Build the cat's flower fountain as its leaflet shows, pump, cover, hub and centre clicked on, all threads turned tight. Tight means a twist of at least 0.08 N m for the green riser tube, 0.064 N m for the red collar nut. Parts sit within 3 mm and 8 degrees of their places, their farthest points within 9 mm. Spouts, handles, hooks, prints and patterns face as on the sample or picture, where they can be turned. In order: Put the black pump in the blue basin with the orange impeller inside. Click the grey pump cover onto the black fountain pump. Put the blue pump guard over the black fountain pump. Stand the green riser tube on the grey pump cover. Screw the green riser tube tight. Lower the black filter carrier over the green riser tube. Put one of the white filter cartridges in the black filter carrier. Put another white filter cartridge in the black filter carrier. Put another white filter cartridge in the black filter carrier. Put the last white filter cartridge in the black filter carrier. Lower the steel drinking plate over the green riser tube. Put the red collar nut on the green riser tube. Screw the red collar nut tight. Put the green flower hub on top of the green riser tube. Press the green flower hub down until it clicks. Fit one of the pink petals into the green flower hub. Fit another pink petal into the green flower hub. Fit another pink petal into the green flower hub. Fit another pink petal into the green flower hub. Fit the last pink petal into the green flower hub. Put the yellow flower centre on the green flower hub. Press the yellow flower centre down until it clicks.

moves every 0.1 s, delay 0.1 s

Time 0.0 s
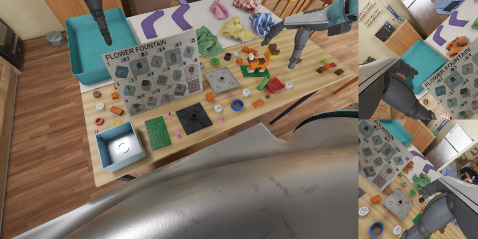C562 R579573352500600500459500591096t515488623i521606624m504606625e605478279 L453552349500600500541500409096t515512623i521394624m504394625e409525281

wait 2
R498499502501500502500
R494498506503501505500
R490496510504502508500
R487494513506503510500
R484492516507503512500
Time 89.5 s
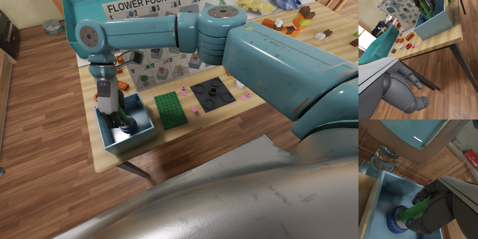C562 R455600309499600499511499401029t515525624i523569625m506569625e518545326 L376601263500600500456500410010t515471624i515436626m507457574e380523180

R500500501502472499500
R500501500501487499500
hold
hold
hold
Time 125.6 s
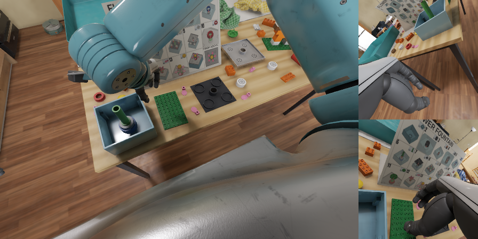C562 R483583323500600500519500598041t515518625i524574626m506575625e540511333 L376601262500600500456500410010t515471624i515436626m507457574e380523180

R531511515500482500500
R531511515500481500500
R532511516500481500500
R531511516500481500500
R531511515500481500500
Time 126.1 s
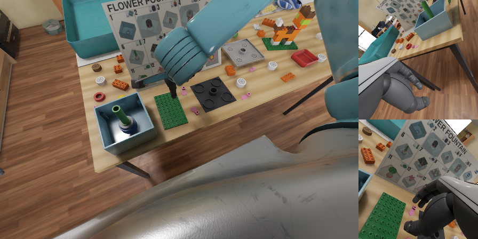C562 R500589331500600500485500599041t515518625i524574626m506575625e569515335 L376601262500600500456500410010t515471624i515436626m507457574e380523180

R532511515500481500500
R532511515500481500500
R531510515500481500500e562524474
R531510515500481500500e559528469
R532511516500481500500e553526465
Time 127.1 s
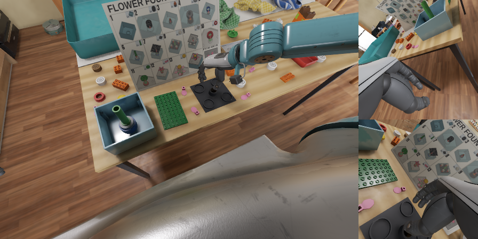C562 R532601347500600499426500567041t515518625i524574626m506575625e618533308 L376601263500600500456500410010t515471624i515436626m507457574e380523180

R513521507501492500500
R506515503500496499500
hold
R500501500
hold
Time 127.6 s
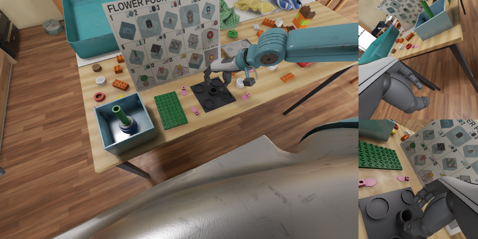C562 R537608350500600500419500559041t515518625i524574626m506575625e618534307 L376601263500600500456500410010t515471624i515436626m507457574e380523180

R500501500
R499507500
R499514500
R499517500
R500516500
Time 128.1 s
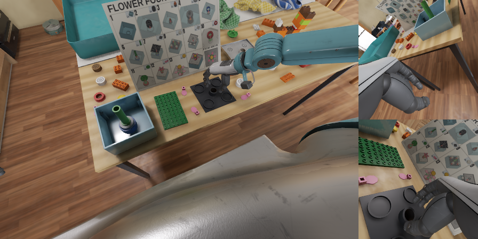C562 R537612350500600500419500559041t515518625i524574626m506575625e617534309 L376601263500600500456500410010t515471624i515436626m507457574e380523180

R500510500
hold
R500501499
hold
hold
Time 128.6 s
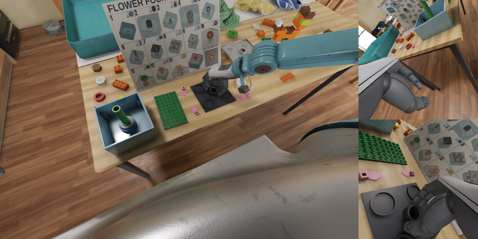C562 R537615349500600500419500559041t515518625i524574626m506575625e616535310 L376601263500600500456500410010t515471624i515436626m507457574e380523180

Rt500504500i500496500m500497500e501504498
R500501500t500506500i500494500m500495500
Rt500506500i500494500m500495500
R500500501t500506500i500494500m500495500
Rt500499500i500494500m500495500
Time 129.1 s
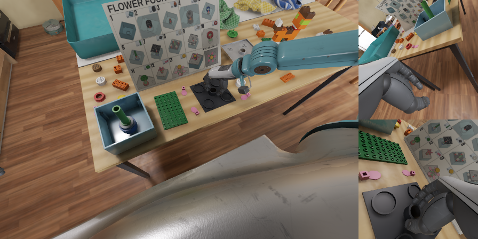C562 R537616349500600500419500559030t515524625i524568626m506569625e616536309 L376601263500600500456500410010t515471624i515436626m507457574e380523180

Ri500498500m500495500
Rt500503499i499497499m500499500
Rt501513498i499496499m500498499
Rt502521495i499492498m500495498
R500498500t502524493i499489497m500492496
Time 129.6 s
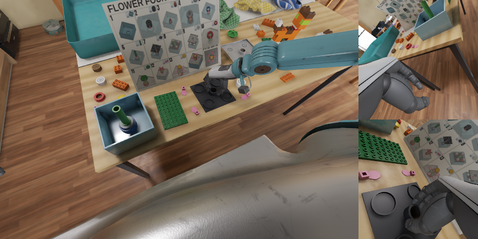C562 R537616350500600500419500559027t515525625i524567626m506567625e616536309 L376601263500600500456500410010t515471624i515436626m507457574e380523180

R500486500m500491496
R499472500i498487496m500490496
R495462498
R489461494500499500500
R475468488
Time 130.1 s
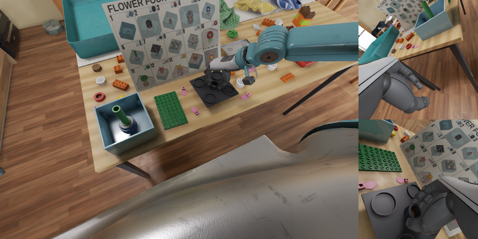C562 R535602348500600500419500559026t514526624i524566626m507567625e619534306 L376601263500600500456500410010t515471624i515436626m507457574e380523180

R462476482
R454480479
R452481477500499500500
R451481476
R451481476e456485533
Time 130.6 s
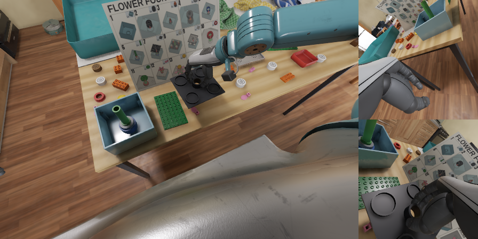C562 R512590338501600500418500558026t514526624i524566626m507567625e604529322 L376601263500600500456500410010t515471624i515436626m507457574e380523180

R450481476500499501500e450483530
R451480476t504522494e446483526
R451480477e444484522
R451481477e442484517
R450480476500499500500e439484511
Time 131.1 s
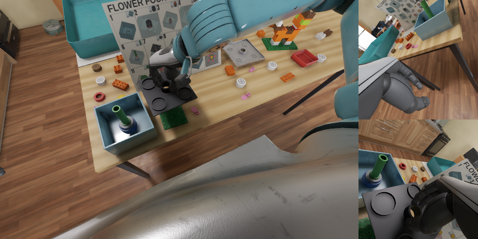C562 R486580325500600500418500557026t515525624i524566626m507567625e575520334 L376601262500600500456500410010t515471624i515436626m507457574e380523180

R451480475e440483505
R451480476500499501500e444484500
R452483477e446488496
R458493480e452494494
R465504483500499500500e460501494
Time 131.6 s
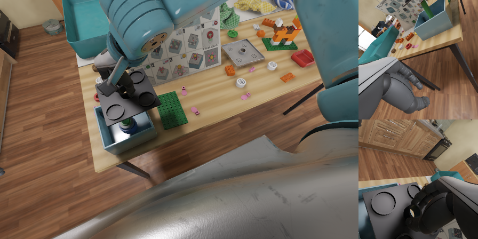C562 R461572313500600500417500556026t516525624i524566626m507567625e546513334 L376601263500600500456500410010t515471624i515436626m507457574e380523180

R478517490e474508497
R490525495
R497518498
R499507499
R500500500
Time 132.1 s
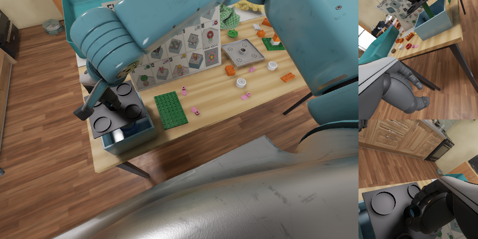C562 R455580310500600500417500556026t516525624i524566626m507567625e537518333 L376601263500600500456500410010t515471624i515436626m507457574e380523180

hold
R500499501499500500500
R499501501498500498500
R498503501496500496500
R498503501495500494500
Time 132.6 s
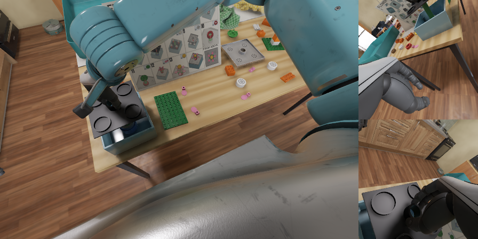C562 R455580310503600497417504556026t516525624i524566626m507567625e537518334 L376601263500600500456500410010t515471624i515436626m507457574e380523180

R498503502495501494500
R499503501
R500504500
R501503499
R502502499
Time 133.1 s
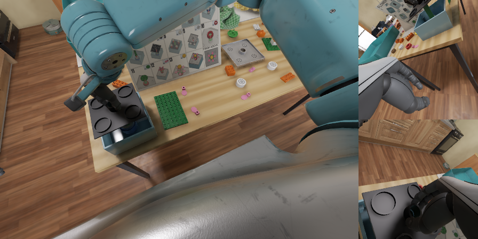C562 R454582310508599493418511556026t516525624i524566626m507567625e536519333 L376601263500600500456500410010t515471624i515436626m507457574e380523180

R502501498
R502501498
R502501499502500502500
R502500499503500505500
R502500499504500507500
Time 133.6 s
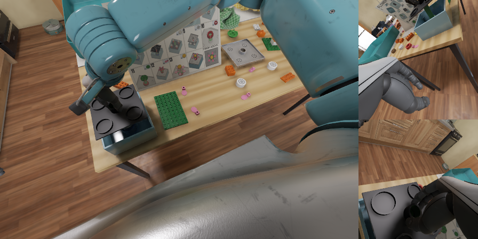C562 R455582310505600495417507556026t516525624i524566626m507567625e537519334 L376601263500600500456500410010t515471624i515436626m507457574e380523180

R502500499504500506500
R501502499503500504500
R500504500
R500505500
R500506500e499501500
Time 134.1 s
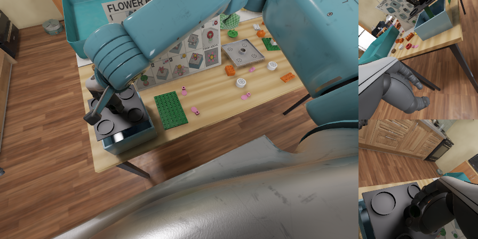C562 R456584310499600499417500556026t516525624i524566626m507567625e538521334 L376601263500600500456500410010t515471624i515436626m507457574e380523180

R500506500e498499499
R499505500e499501500
R500505500
R500506500
R500506500
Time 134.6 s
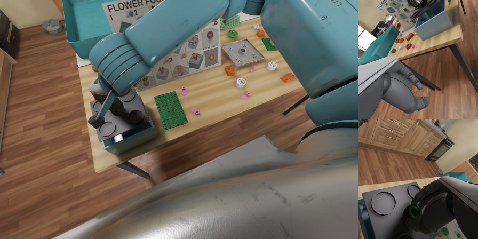C562 R455587310499600499417500556026t516525624i524566626m507567625e537522334 L376601263500600500456500410010t515471624i515436626m507457574e380523180

R500506500t501522494m499491497
R500506500
R500506500
R500505500
R500505500
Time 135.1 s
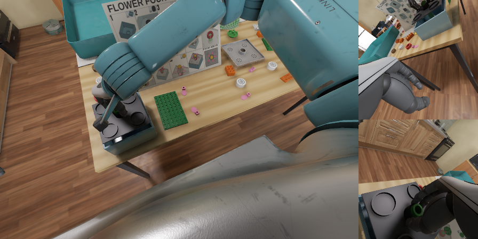C562 R455591310499600499417500556026t514525624i524566626m506567625e537525335 L376601263500600500456500410010t515471624i515436626m507457574e380523180

R500506500
R500506500
R500506500
R500504500
R500502500
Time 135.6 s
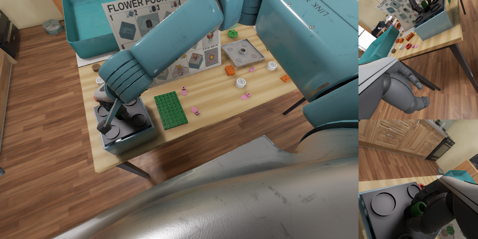C562 R455594310499600499417500556026t514525624i524566626m506567625e537527335 L376601263500600500456500410010t515471624i515436626m507457574e380523180

hold
Rt504522494
hold
R500501500
R500503500501502499500
R499504500
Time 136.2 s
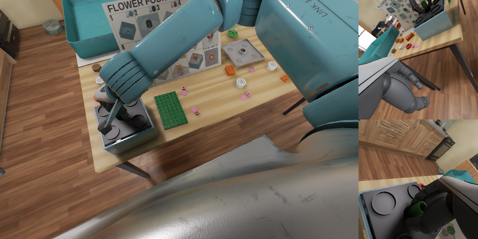C562 R455594310499600499417500556026t515525625i524566626m506567625e536527335 L376601263500600500456500410010t515471624i515436626m507457574e380523180

R499504500501500500500
R500503500
R500503500500502500500
R500503500
R500504500
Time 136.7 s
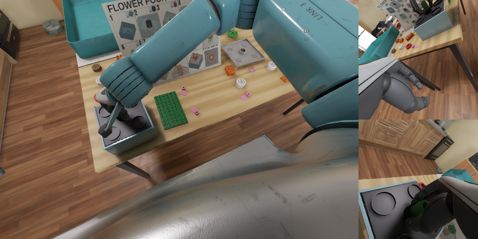C562 R455596310499600500419499559026t515525625i524566625m506566625e535529334 L376601263500600500456500410010t515471624i515436626m507457574e380523180

R500505500500499500500
R500506501
R500500500500500500500
Rt502524493i498489497
R500496500
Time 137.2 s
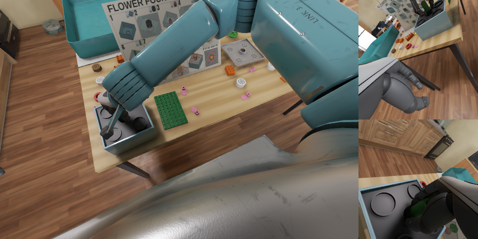C562 R455597309499600500419499558026t515525625i524565625m506566625e535529334 L376601263500600500456500410010t515471624i515436626m507457574e380523180

hold
hold
hold
R500497500500500499500
R500496500
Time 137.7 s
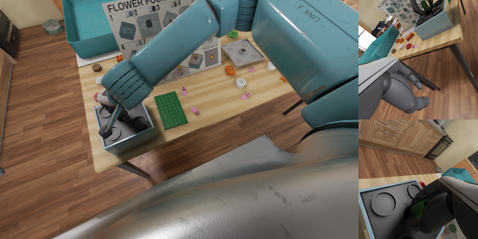C562 R455597310499600500419499558026t515525625i524566626m506566625e535529334 L376601263500600500456500410010t515471624i515436626m507457574e380523180

R500497500
hold
R500499500
hold
R500499500
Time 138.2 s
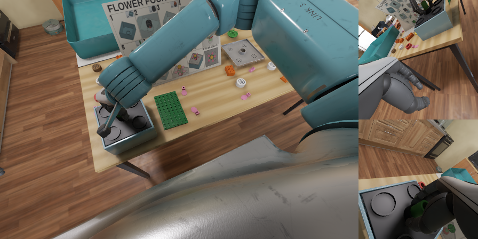C562 R455596310500600500419500558026t515525625i524566626m506566625e535528334 L376601263500600500456500410010t515471624i515436626m507457574e380523180

R500496500
R500493500
R500494500
hold
hold
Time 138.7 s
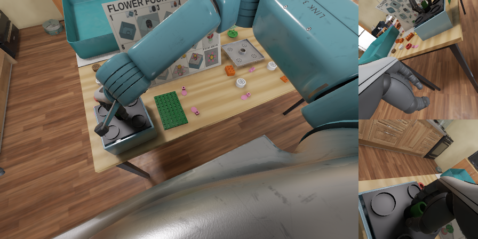C562 R455594310500600500419500558026t515525625i524566626m506566625e535527334 L376601263500600500456500410010t515471624i515436626m507457574e380523180

hold
R500500500499499500500
R499502500499499499500
R499504501499499499500
R499505500499498499500
R500504500500499500500
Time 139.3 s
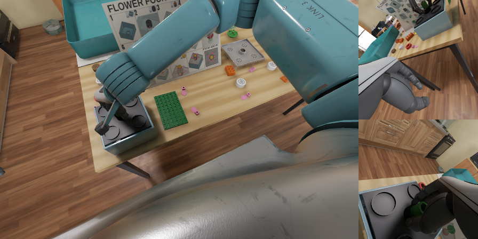C562 R455595310501600499418502557026t515525625i524566626m506566625e535528335 L376601263500600500456500410010t515471624i515436626m507457574e380523180

R501502500500502500500
hold
R500500500500498500500
hold
R499500500500503500500
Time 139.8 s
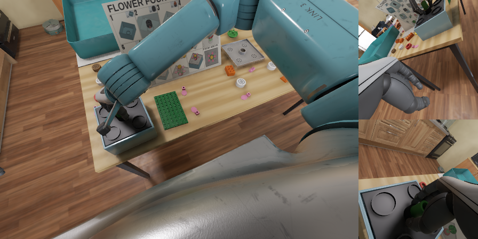C562 R455596310501600499417501556026t515525625i524566626m506566625e536529335 L376601263500600500456500410010t515471624i515436626m507457574e380523180

hold
R500500500500499500500
R501501500
hold
R500502500
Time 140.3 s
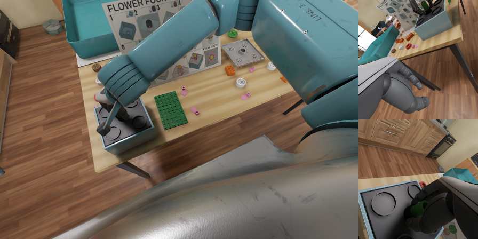C562 R455596310501600499418502557026t515525625i524566626m506567625e535529335 L376601263500600500456500410010t515471624i515436626m507457574e380523180

R500504500
R500506500
R500506500
R500505500
R500505500e498500499
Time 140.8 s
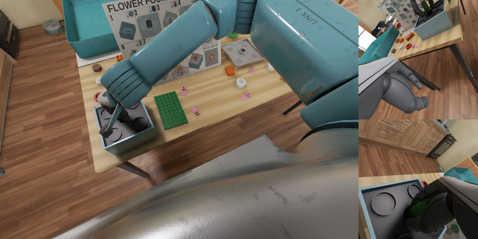C562 R455599310501600499418502557026t515525625i524566626m506566625e535531335 L376601263500600500456500410010t515471624i515436626m507457574e380523180

R500506500
R500506500
R500506500
R500504500
hold
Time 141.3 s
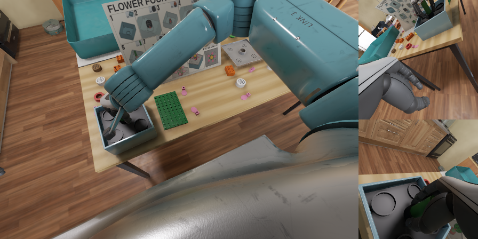C562 R455602310501600499418502557026t515525625i524566626m506567625e535532334 L376601263500600500456500410010t515471624i515436626m507457574e380523180

hold
R500500500t502521494i499490497m500492497 L505500512500499501500t501501500i500499500
R500501500t501510498i500495499m500496499 L510500525501498501500t501507500i500493500
Rt500499500i500501500m500501500 L515500538501496501500t500512500i500488500
R500499500t500499500 L517500546501495502500t500512500i500488500
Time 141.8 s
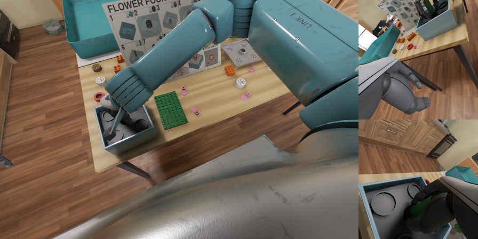C562 R455602310501600499418501557028t515524625i525567626m506567625e535533334 L380601272499600501459500409019t515477624i515430626m507457574e377529184

R500488500t500499500i499502500m500502500 L519500550501495503500
R500474500t500498500i500502500m500502500 L519500551501495503500
R500459501t500497500i500504500m500504500e504472499 L519500551501495502500
R501452501500501500500t500495500i500507500m500506500e505468498 L519500551501495502500
R505453501e511470499 L519500551501495503500
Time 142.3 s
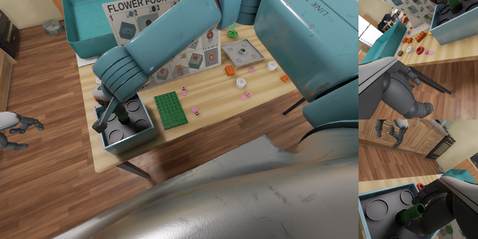C562 R455587310501600499418501557036t515520625i524572626m506572625e536523334 L390601299495600501467500406030t515484624i515422626m507457574e375552205

R511462503t501498500e516477500 L520500551501495503500
R522478508e526486503 L520500551502495503500
R532493512e537496506 L520501550502495503500
R541506515e544505506 L520500550501495503500
R546514516e551510505 L520500551501495503500
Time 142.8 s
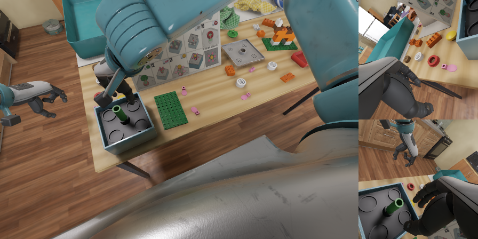C562 R468577314501600499418501558042t515518625i524575626m506575625e552517336 L400602325490600502476500403030t515484624i515422626m507457574e381564232

R549518517e554513501 L519501551501495503500
R549517518e557513496 L519501551501495503500
R549517518e559513491 L519500550501495503500
R549517517 L520501549501495503500
R549517517 L518503547501496502500
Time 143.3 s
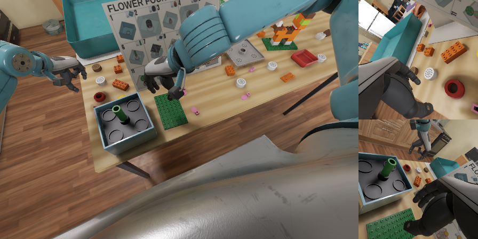C562 R494586323501600499418501558042t515518625i524575626m506575625e583524333 L410601352485599501485499401030t515484624i515422626m507457574e396564258

R549517517 L515507541501496502500
R548517517 L510515528501497502500
R546516516 L506521516
R540514514 L501517506
R531510511 L499507502
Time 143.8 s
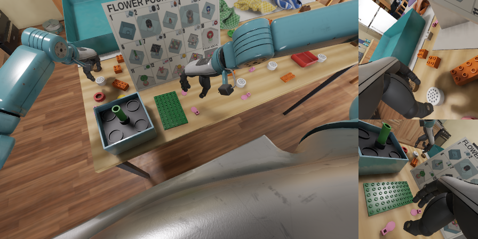C562 R518594332501600499418501557042t515518625i524575626m506575625e610532316 L415608365483599501489499401030t515484624i515422626m507457574e408563270

R517506506
R506502502 L500500500
R500500501
hold
hold
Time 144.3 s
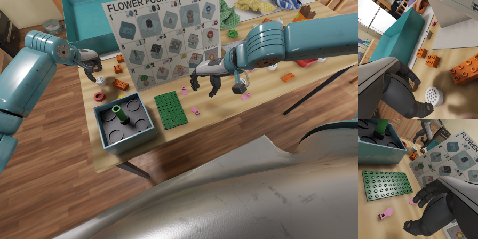C562 R523596334501600499418501558042t515518625i524575626m506575625e614533313 L415609365483599502489500401030t515484624i515422626m507457574e408563270

hold
L500507499
L500514498
L501518499
L501517500e503503499
L500511500
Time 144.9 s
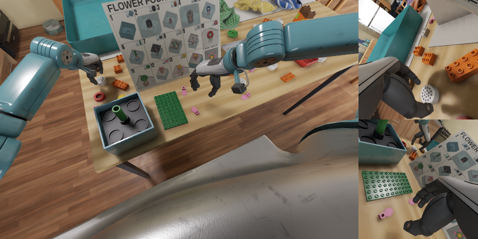C562 R523596334501600499418501558042t515518625i524575626m506575625e614533313 L415614365483599502489500401030t515484624i515422626m507457574e409565269

hold
hold
hold
L500500500t500496500i500503500
L500501500t500494500i500505500
Li500505500
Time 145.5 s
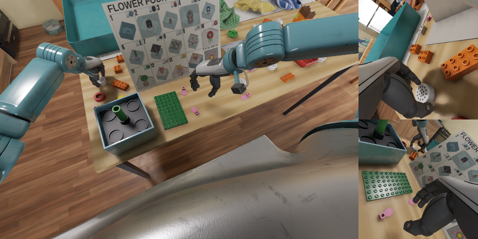C562 R523596334501600499418501558042t515518625i524575626m506575625e614533313 L415616365483599502489500401026t515482624i515424626m507457574e409566269

Lt500496500i500505500
Lt500497500i500505500
Lt499500500i500501500
Lt500497500i500504499
L500498500t501493499i501507498m500500497
L500487500t501490498i501510498
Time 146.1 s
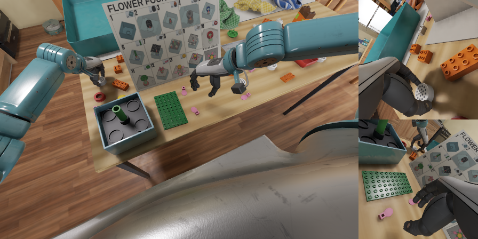C562 R523596334501600499418501558042t515518625i524575626m506575625e614533313 L415617365483599502489500401021t515479624i515429625m507457574e409566269

L500475500t501490498m500500497
L501466497t501489498i501510498m500500497
L504463492m500500497
L509469482500502500500m500500497
L516478471500504500500m500500497
